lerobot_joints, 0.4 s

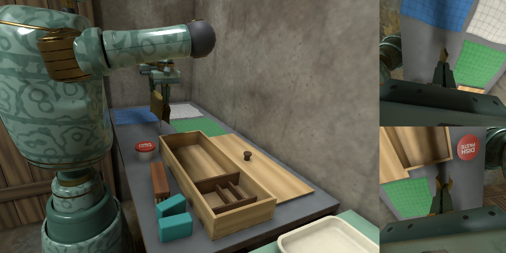R joints 106 12 -97 108 127 -98 36, 378 10 1007, 0 1 -100, -100 1 0, 3. L joints 80 54 -68 129 132 -127 27, 377 217 1007, 0 -1 -100, 100 -1 0, 3. Torso joints 328. Base. Camera 108 -826 1263, 38 84 -39, 91 -40 3
{"right_j1.pos": 106.4, "right_j2.pos": 12.0, "right_j3.pos": -97.4, "right_j4.pos": 108.1, "right_j5.pos": 126.8, "right_j6.pos": -98.1, "right_j7.pos": 35.6, "right_grip.pos": 2, "left_j1.pos": 80.2, "left_j2.pos": 54.3, "left_j3.pos": -68.5, "left_j4.pos": 129.0, "left_j5.pos": 131.8, "left_j6.pos": -126.5, "left_j7.pos": 26.8, "left_grip.pos": 2, "t1.pos": 327.5, "forward.pos": 0.0, "left.pos": 0.0, "turn_left.pos": 0.0}

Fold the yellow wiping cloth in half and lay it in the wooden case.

{"right_j1.pos": 107.1, "right_j2.pos": 16.2, "right_j3.pos": -97.4, "right_j4.pos": 110.6, "right_j5.pos": 127.5, "right_j6.pos": -98.8, "right_j7.pos": 34.1, "right_grip.pos": 5, "left_j1.pos": 82.6, "left_j2.pos": 49.8, "left_j3.pos": -70.2, "left_j4.pos": 127.4, "left_j5.pos": 132.9, "left_j6.pos": -127.3, "left_j7.pos": 30.4, "left_grip.pos": 5, "t1.pos": 326.6, "forward.pos": 0.0, "left.pos": 0.0, "turn_left.pos": 0.0}
